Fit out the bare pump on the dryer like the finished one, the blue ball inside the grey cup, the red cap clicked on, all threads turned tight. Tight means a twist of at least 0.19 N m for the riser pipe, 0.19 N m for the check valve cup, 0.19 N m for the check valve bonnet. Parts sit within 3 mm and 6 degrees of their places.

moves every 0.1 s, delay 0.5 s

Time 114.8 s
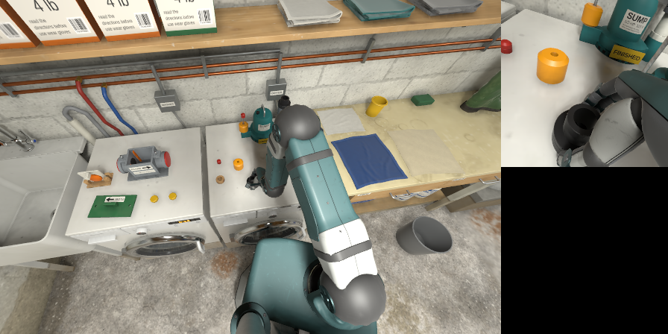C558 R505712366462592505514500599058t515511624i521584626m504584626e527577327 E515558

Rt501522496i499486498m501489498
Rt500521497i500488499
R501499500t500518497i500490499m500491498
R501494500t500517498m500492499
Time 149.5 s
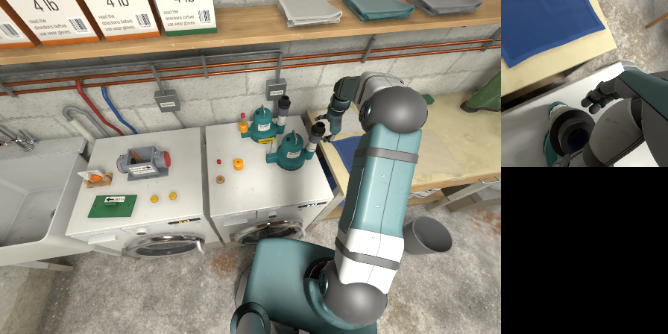C558 R581662407464580548548560436077t515500625i521593625m504593625e566562321 E515558

R497500497500523500500t500510500i500495500m500495500
R496500496500531500500t501502500
R495500496500539500500t503511500i499493500m500497499
R494501496500543500500t504520499i499486499m500493499
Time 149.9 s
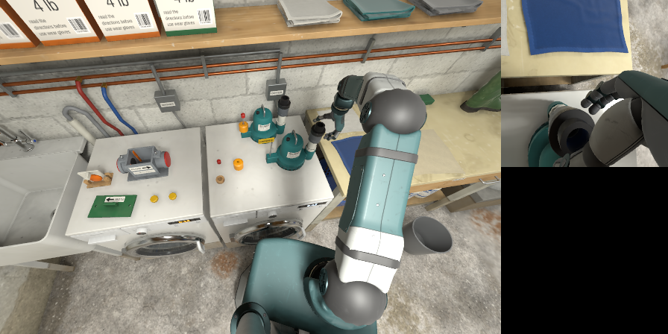C558 R582662407450580534566560454072t515503625i521589625m504590626e568564322 E515558

R494501497500537500500t504515499i499490499m500495499
R495501499500528500500t505510500i499494500
R496501500499521500500
R496502501499515500500t507509500
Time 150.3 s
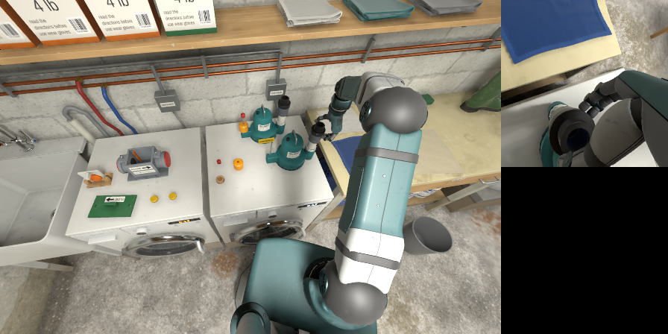C558 R581662407470580552540560431061t513507624i522583625m505584625e566561321 E515558

R498502502499509500500t506505500i498498500m499497500
hold
hold
R500503502t504504500m500499500
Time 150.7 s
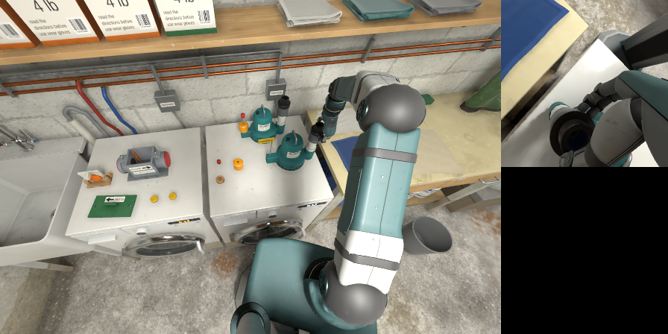C557 R580662406495580560507561421057t512510624i522580626m505583625e563560321 E515558

Rt501501500i500499500
R500502502t500499500i500501500m500501500
Rt500497500i500503500m500504500
Rt500495500i500505500m500506500
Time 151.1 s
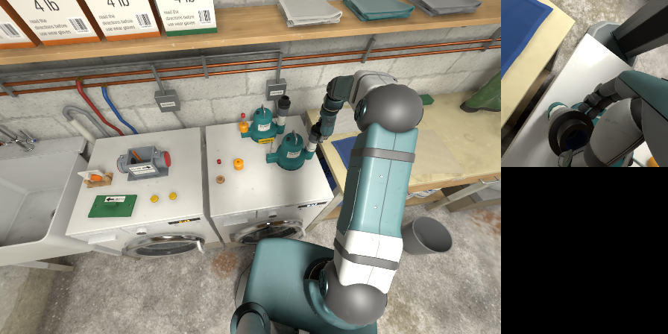C557 R580662406500580560501560420058t514509624i521581626m504582625e563560321 E515558

Rt502491500i500512500m500510500
Rt502491500i500513499
Rt502497500i500507499
Ri500500499
Ri500498500
Rt500501500
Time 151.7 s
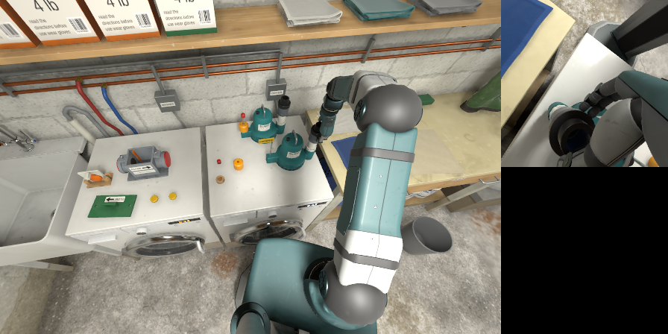C558 R580662406500580560500560420066t513505624i521585626m504586625e563561321 E515558

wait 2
R501500500500492500500
R503500501500483500500
R505500501500472500500
R506500502500463500500
R507500503500458500500
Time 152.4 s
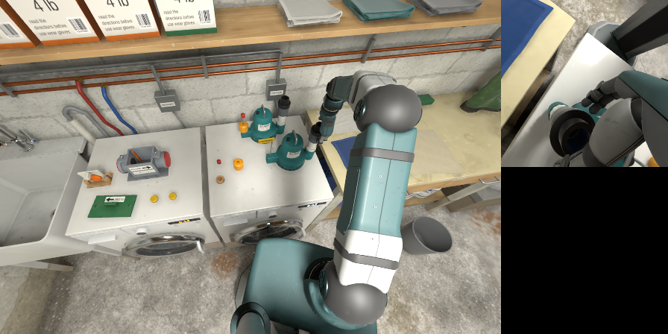C558 R580662406500580560501560420078t515500624i521593625m504593625e563561321 E515558

R506500504500460500500
R504500504501468500500
R502501503501478500500t500506500i500493500m500494500
R500500501500494500500t500512500i500487500m500488500
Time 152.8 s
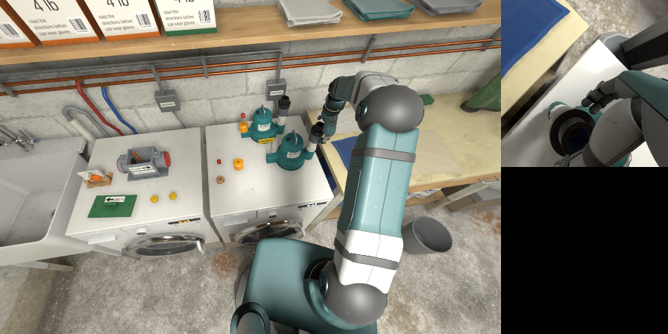C558 R580662406486580558519560422078t515500624i521593625m504593625e564561321 E515558

R498500498500511500500t500512500i500487500m500488500
R497500496500525500500t500503500i500498500m500499500
R495500496500535500500t501513500i500494500m500499500
R494500496500543500500t503525497i499487499m500496499
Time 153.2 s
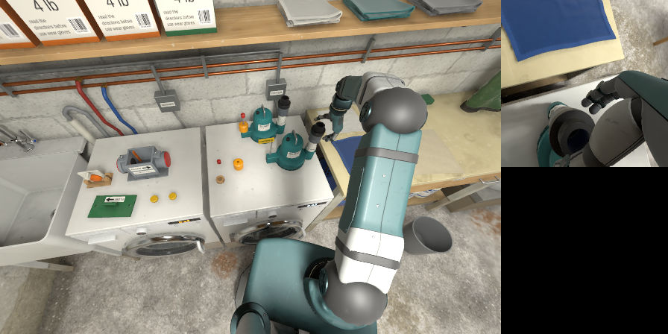C558 R581662407457580542557560444078t515500624i521593625m504593625e567563321 E515558

R493500497500546500500t504531496i499482498m500492499
R494502498500536500500t507525497i498485499m500494499
R496504500499523500500t508520497i498485498m500490499
R497505502498511500500t507511499i498491499m500492499
